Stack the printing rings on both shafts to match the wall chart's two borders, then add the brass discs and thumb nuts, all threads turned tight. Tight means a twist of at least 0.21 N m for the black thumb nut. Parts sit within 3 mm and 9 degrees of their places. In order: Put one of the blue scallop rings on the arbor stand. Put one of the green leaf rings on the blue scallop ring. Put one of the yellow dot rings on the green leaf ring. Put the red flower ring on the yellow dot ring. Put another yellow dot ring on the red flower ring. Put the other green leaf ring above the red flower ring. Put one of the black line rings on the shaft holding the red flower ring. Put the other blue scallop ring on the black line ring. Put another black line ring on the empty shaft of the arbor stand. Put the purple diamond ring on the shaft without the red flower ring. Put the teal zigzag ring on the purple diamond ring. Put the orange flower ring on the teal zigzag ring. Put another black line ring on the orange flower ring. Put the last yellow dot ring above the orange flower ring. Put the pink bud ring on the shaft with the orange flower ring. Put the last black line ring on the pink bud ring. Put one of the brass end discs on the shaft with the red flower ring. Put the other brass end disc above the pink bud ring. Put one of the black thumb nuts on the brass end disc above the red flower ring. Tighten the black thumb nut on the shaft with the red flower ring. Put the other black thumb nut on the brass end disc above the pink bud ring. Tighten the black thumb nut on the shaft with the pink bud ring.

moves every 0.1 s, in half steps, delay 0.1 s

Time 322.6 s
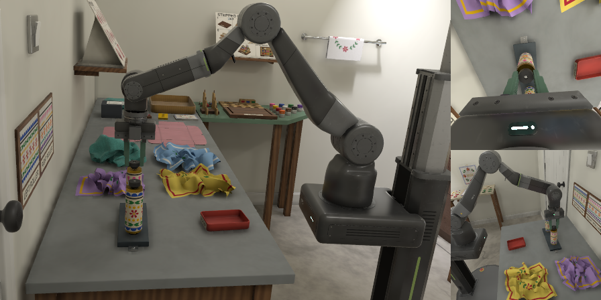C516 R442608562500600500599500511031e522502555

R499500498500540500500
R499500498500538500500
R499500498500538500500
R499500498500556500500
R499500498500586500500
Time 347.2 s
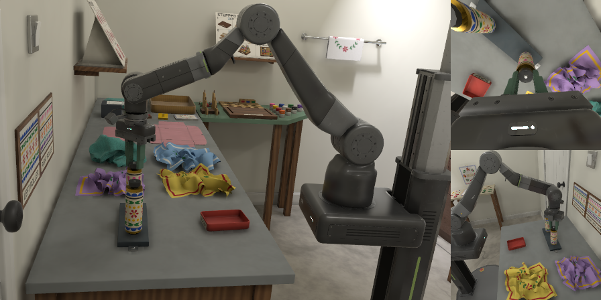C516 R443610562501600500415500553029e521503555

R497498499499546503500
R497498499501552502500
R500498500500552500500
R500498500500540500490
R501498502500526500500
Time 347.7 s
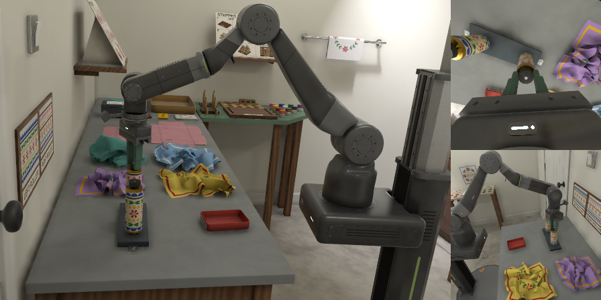C516 R442610561500600500442500582031e521503555

R501498502501520502500
R502498499500496500500
hold
hold
hold
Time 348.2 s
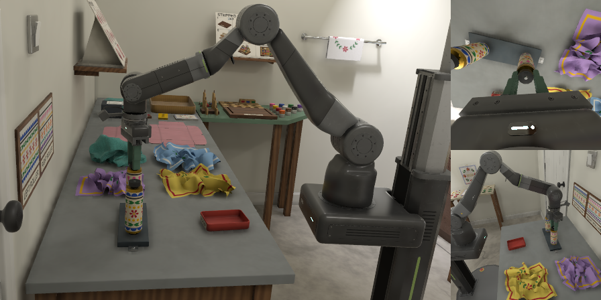C516 R442610561501600500450500586031e521503555

hold
R503498501500498500511
hold
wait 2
R502498499500496500500
R502500499500472500500
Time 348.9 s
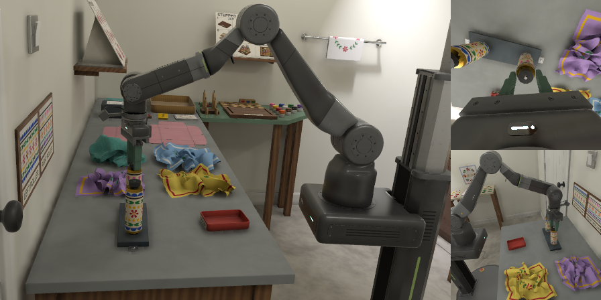C516 R442610561501600500449500586042e521503555

R502500499500444500500
R502498499500432500500
R502498499498436501500
R503498501498462501500
R503498501500488500500
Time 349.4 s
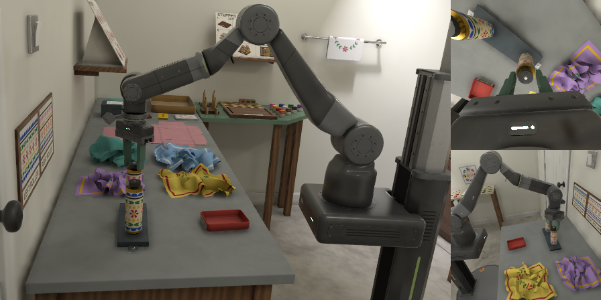C516 R442610561501600500416501554042e521503555

hold
R502498499500500500482
hold
hold
hold
hold
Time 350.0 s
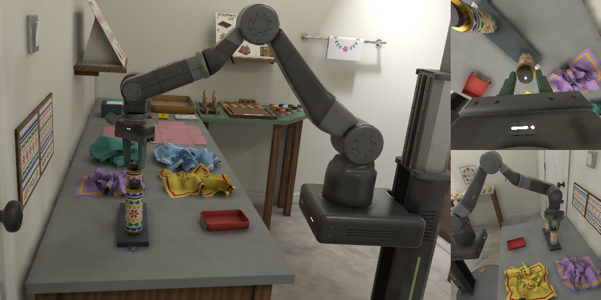C516 R442610561501600500413501549039e521503555

hold
hold
R500500500501500502492
hold
hold
R501500502500500500490
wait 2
R500500500500504500500
R500500500500508500500
R500500500500510500500
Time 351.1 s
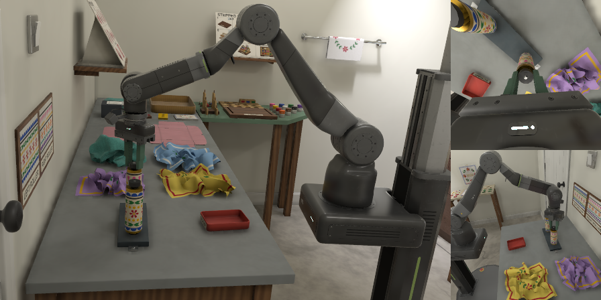C516 R442610561501600500414501550030e521503555

R501500502501508502500
R501500502501508502500
R501500502500510500500
R500500500500510500500
R500498500501510502500
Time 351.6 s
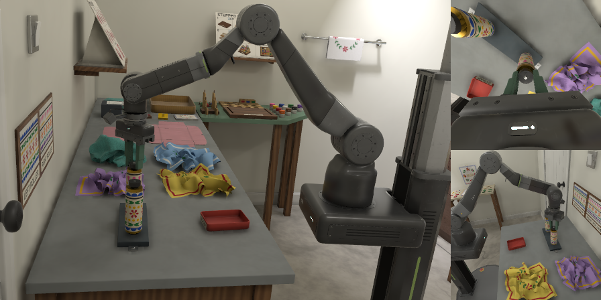C516 R442610561501600500418501557030e521503555

R500498500501510502500
R501498502500510500500
R501498502500510500500
R501498502500510500500
R500498500500508500500
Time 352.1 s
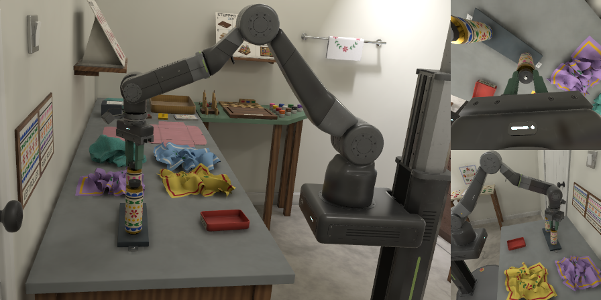C516 R442610561501600500423501564029e521503555

R502498499500500500500
hold
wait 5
R503498501500502500500
R503498501500506500500
R503498501500510500500
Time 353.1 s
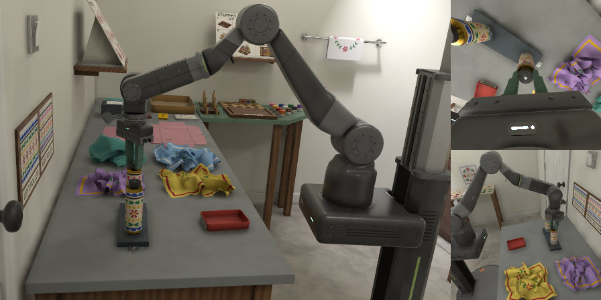C516 R442610561501600500424501565029e521503555

R502498499500512500500
R502498499500498500500
hold
hold
hold
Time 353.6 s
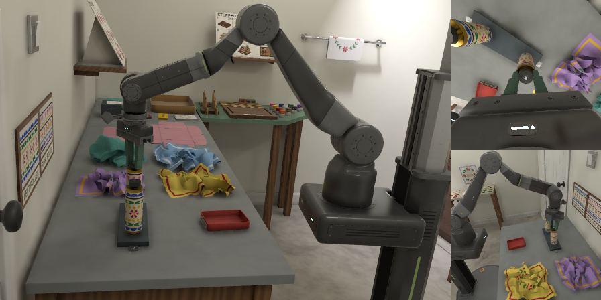C516 R442610561501600500425501566029e521503554

hold
R503498501500500500521
hold
hold
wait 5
R502478499500500500503
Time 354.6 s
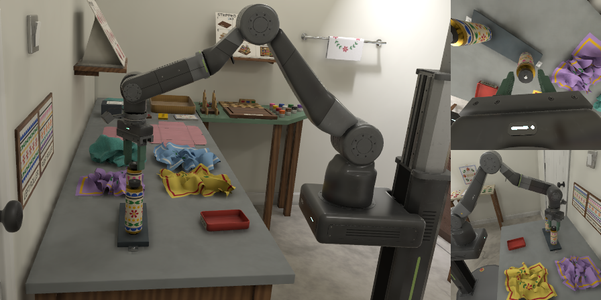C516 R443610561501600500425501566050e521503555

R503456501500500500509
R510434505
R521424512500500500506
R543430524
R564448536500500500506
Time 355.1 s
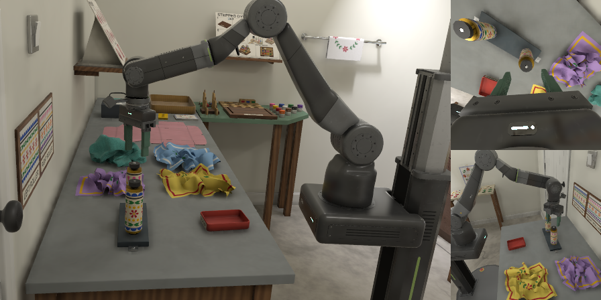C516 R444597562501600500425501566065e527497556

R575458543
R577462544500500500504
R570468540
R562472535
R546480525
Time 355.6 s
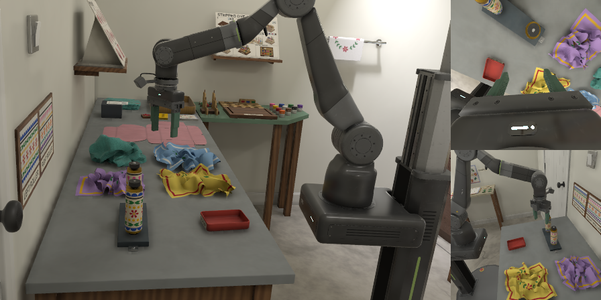C516 R463585573500600500425500566075e544484561

R528486516
R513494506
R504498501500500500503
R502498499
hold
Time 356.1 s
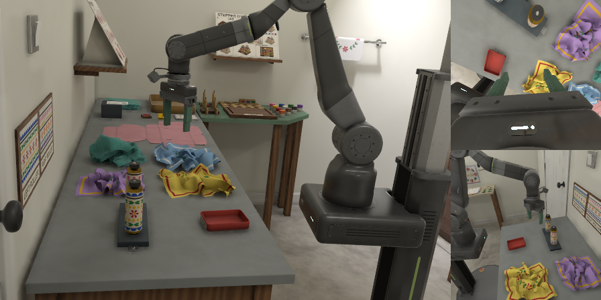C516 R470582577501600500425500566075e550480563

hold
hold
hold
hold
hold
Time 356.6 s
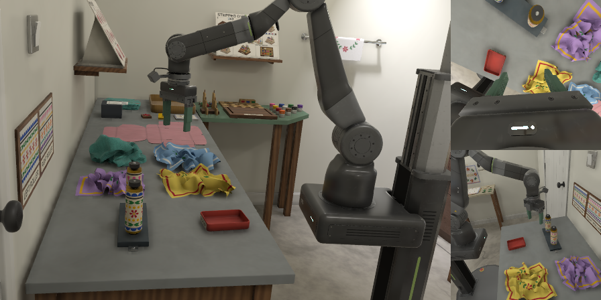C516 R470582577501600500425500566078e550480563

hold
hold
hold
hold
hold
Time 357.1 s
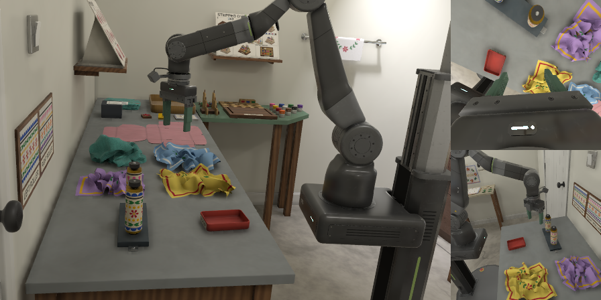C516 R470582577501600500425500566078e550480563

done
